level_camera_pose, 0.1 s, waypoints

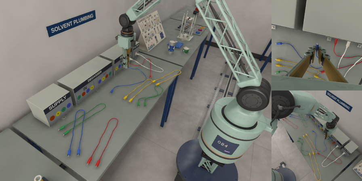R -34 736 1159, -1 100 -1, 46 1 89, 12. Camera 1651, 3 65 76, 100 -5 0
R492684540499600499546501589012

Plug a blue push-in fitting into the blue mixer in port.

R490687543500600500546500589000
